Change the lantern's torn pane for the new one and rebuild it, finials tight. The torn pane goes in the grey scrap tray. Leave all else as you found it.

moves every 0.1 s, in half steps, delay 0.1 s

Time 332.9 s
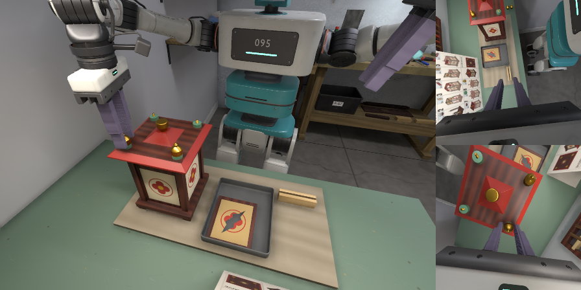C538 R442573349500600500521500402033e428516422 L570538351470595508525500597028e648509379

R500500500500382500500
R500500500500382500500
R500500500501388502486
R500500500501420502500
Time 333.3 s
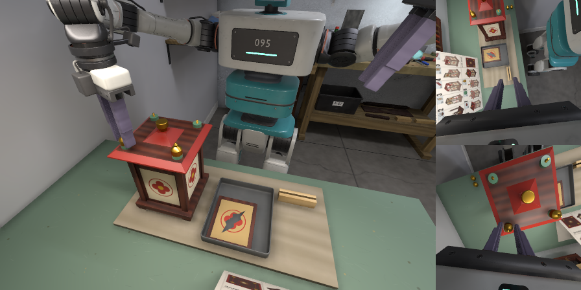C538 R442573349500600500589499454033e427518422 L570538351470595508525500597028e648509379

R500500500500462500500
R500500500500514500500e503490501
R500500500500560500500
R500500500500594500500
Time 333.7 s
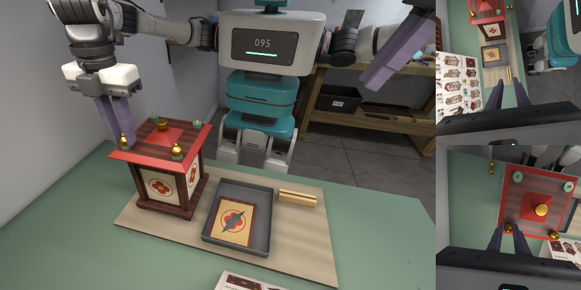C538 R442573349500600500596500473025e427518422 L570538351470595508525500597028e648509379

R500500500500612500500
R500500500500616500500
R500500500500618500500
R500500500500620500500
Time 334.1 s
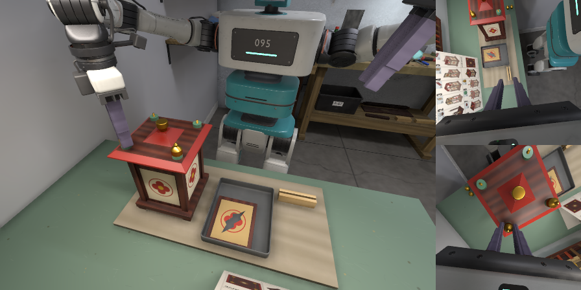C538 R442573349500600500540500408025e428516422 L570538351470595508525500597028e648509379

R498500501500620500500e502488503
R498500501498618501500
R498500501498618501500
R498500501500618500500
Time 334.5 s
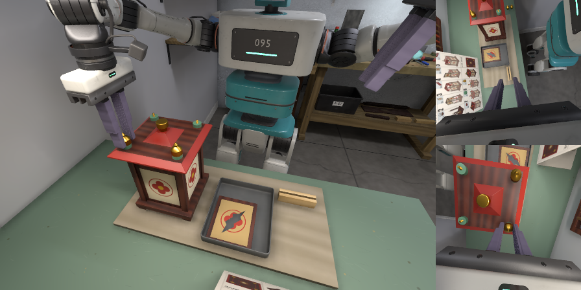C538 R442573349500600500453500412025e428514422 L570538351470595508525500597028e648509379

R498500501500620500500
R498500501500620500500e505484504
R498500501500618500500
R499500503500618500500
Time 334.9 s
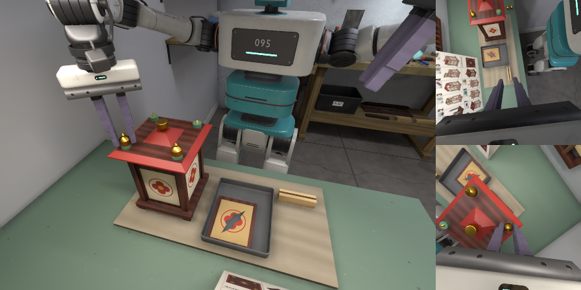C538 R442573349500600500402500482025e429512422 L570538351470595508525500597028e648509379

R499500503500618500500
R499500503500618500500
R501500502500620500500
R501500502500620500500e508482502
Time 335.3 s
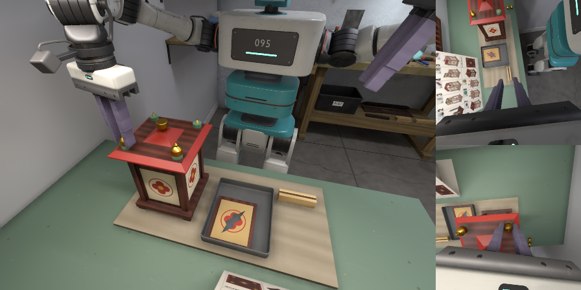C538 R442573349500600500424500565025e430510423 L570538351470595508525500597028e648509379

R501500502500618500500
R501500502500618500500
R501500502500618500500
R500500500500618500500
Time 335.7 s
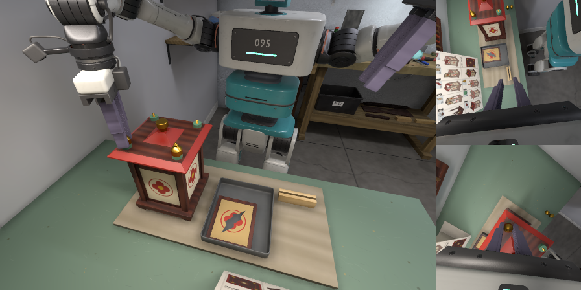C538 R442573349500600500503500600025e432507423 L570538351470595508525500597028e648509379

R500500500500614500500
R500500500500582500500
R500500500500546500500
R498500501500522500500
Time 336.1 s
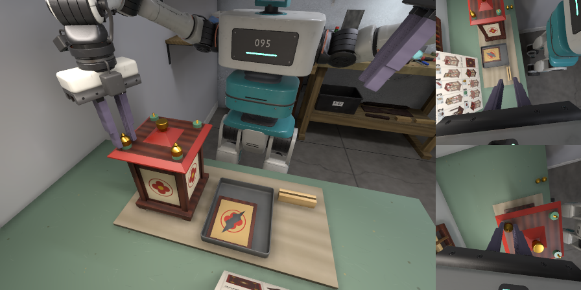C538 R442573349500600500566500575025e433505423 L570538351470595508525500597028e648509379

hold
hold
R500500500500516500500
R500500500500532500500
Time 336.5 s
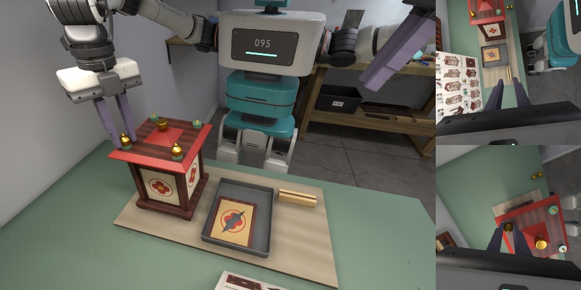C538 R442573349500600500571500570025e433505424 L570538351470595508525500597028e648509379

R500500500500536500500
R500500500500532500510e507490500
R500500500500520500500
hold
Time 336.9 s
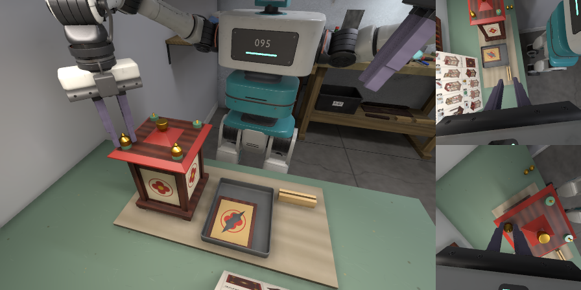C538 R442573349500600500586500552027e434503424 L570538351470595508525500597028e648510379

hold
hold
hold
R502486499
R500472500500498500504
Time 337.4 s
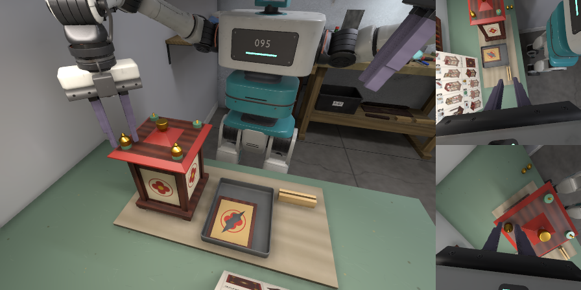C538 R442573349500600500586500550035e434503424 L570538351470595508525500597028e648510379

R497458511500494500500
R492454526500486500500
R480470556500462500500
R472496585500436500500
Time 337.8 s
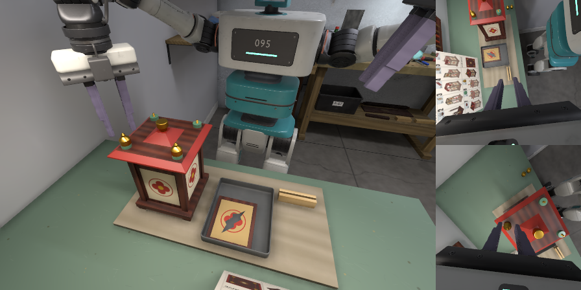C538 R441564353500600500581500558039e431499430 L570538351470595508525500597028e648510379

R466522602500420500500
R464542606503414501500
R468560601503412501500
R471572595502412499500e448550588
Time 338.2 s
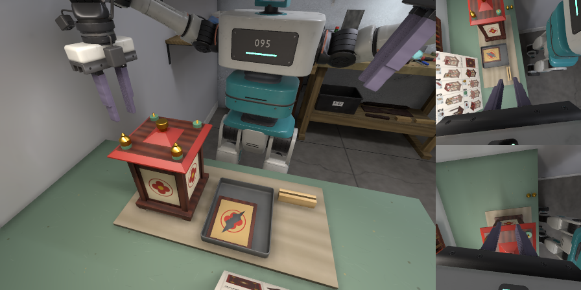C538 R434570375500600499534501594039e416506451 L570538352470595508525500597028e648510379

R472584585502410499500e458556577
R475596574503406501500e467560565
R481606561503404501500e472572554
R484608554502406499500
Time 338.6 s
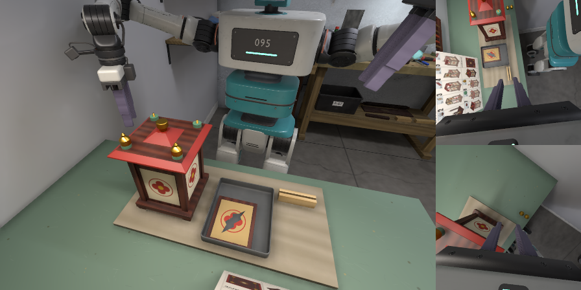C538 R428590392500600500466500594039e408519466 L570538351470595508525500597028e648510379

R483610550502410499500
R485610544500416500500e491554538
R489604537500426500500e494548525
R492590528500438500500e496540516
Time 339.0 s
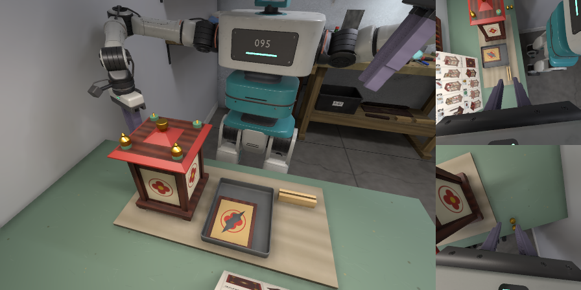C538 R425611401500600500420500559039e406529473 L570538351470595508525500597028e648510379

R493560519498456501500
R496534512498474501500
R499516505500486500500
R501510502
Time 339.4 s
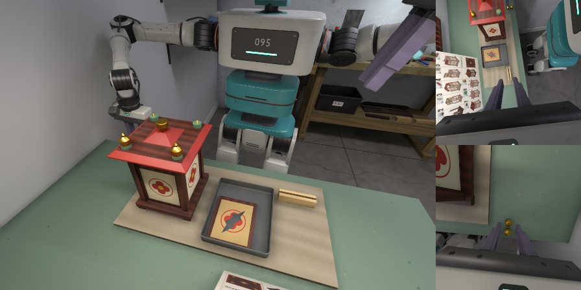C538 R423626406500600500404500527039e406535475 L570538351470595508525500597028e648509379

R500504500500498500500
hold
hold
hold
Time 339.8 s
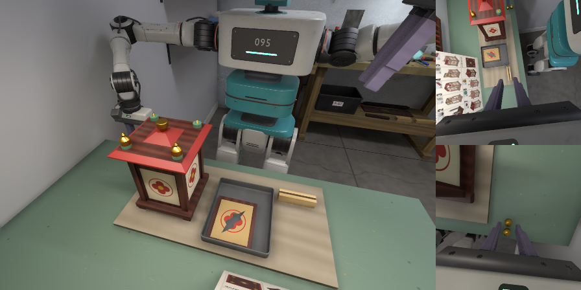C538 R423626406500600500403500525039e406535475 L570538351470595508525500597028e648509379

hold
R500510500500500500494
R500522500
R500536500
R500544500
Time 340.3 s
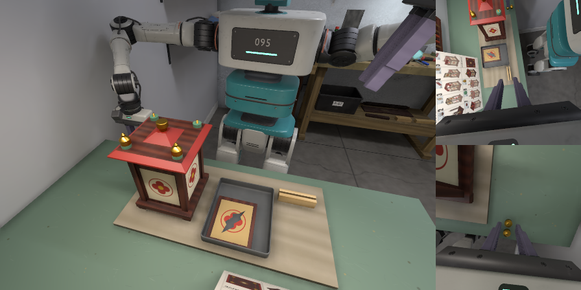C538 R423629406500600500403500525039e406536474 L570538351470595508525500597028e648509379

R500536500
R500524500
R500512500
hold
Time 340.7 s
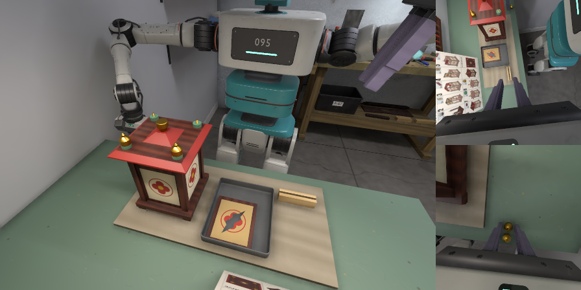C538 R423637406500600501403500525033e405537472 L570538351470595508525500597028e648509379

hold
R500500500500500500485
hold
hold
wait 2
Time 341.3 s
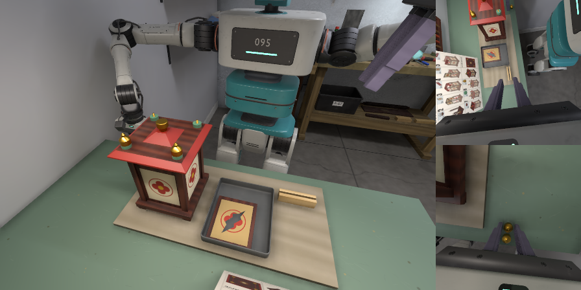C538 R423637406500600500403500525025e405537472 L570538351470595508525500597028e648509379

hold
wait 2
R500486500
R500468500
R502440499
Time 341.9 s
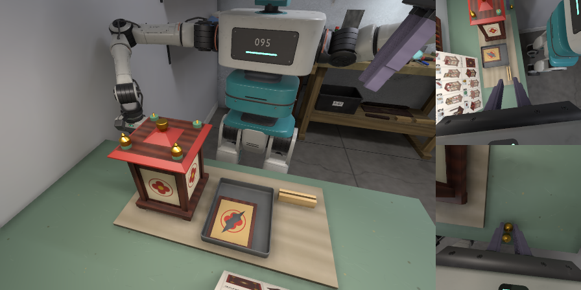C538 R423635406500600500403500525025e405537472 L570538351470595508525500597028e648509379

R502414499
R507394496500496500500
R514386492500482500500
R517400490502444499500
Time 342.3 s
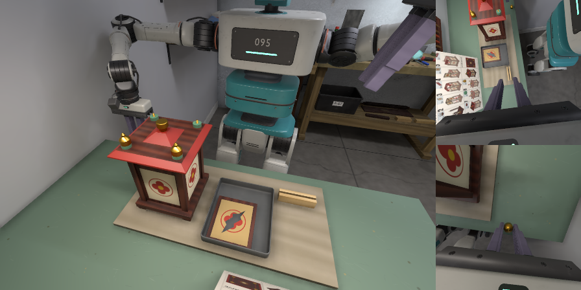C538 R425612405500600499402500520025e406534478 L570538351470595508525500597028e648509379

R520416490502408499500e502476487
R524420486502390499500e502470480
R527416483501386502500e503466475
R529414482501386502500
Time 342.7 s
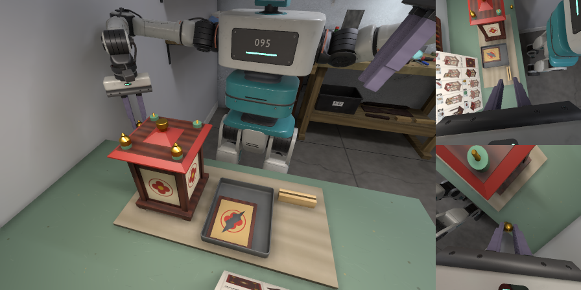C538 R430593402500600499416499446025e406528474 L570538351470595508525500597028e648510379

R532414483502386499500
R532422483502388499500
R534430479500388500500
R553442468500388500500e515460444
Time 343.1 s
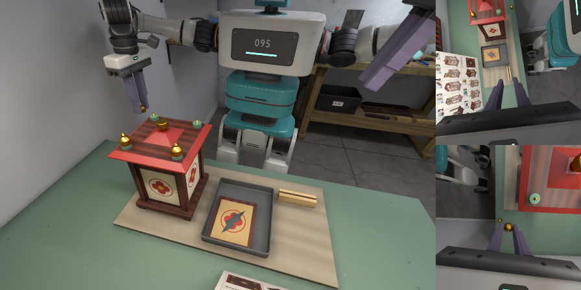C538 R437576399500600500485500401025e408522467 L570538351470595508525500597028e648509379

R573452458502388499500e520456429
R580468454501388502500e523466423
R578482455500388500500e525478426
R578492455499388498500e528486427
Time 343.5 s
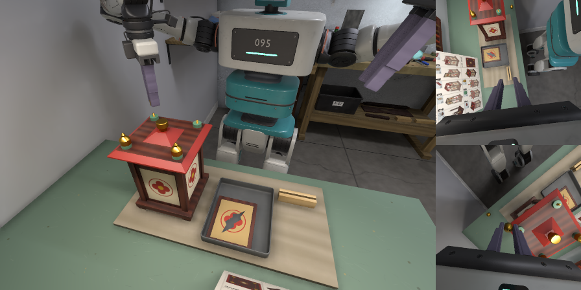C538 R453568389499600501565501424025e413514450 L570538351470595508525500597028e648509379

R580496451499388498500e532490425
R582498450500386500500e538492421
R581498453500388500500e542496423
R576498456499396498500e543500432
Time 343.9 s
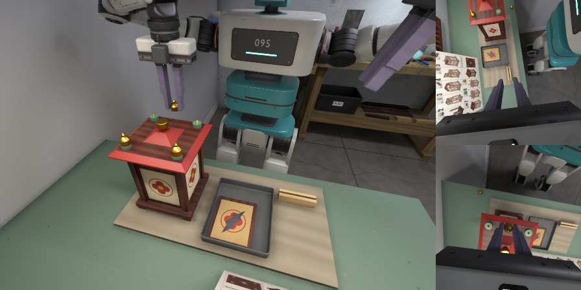C538 R471568379499600501600501498025e421512433 L570538351470595508525500597028e648509379

R566498462499408498500
R546500475499436498500
R527500486497464499500
R512500493497482499500
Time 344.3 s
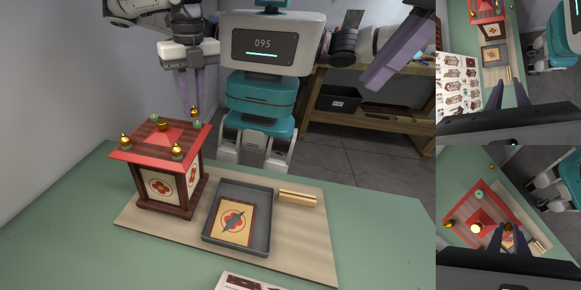C538 R482568373500600500588500547025e428513424 L570538351470595508525500597028e648509379

R505500497500490500500
hold
hold
R500500500
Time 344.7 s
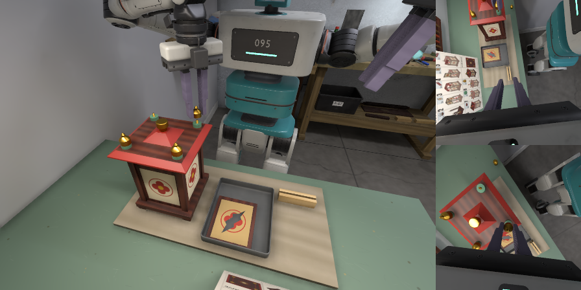C538 R483568372500600500586500551025e428513423 L570538351470595508525500597028e648509379

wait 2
R500506500500492500500
R500514500500486500500
R500518500500490500500
R500518500
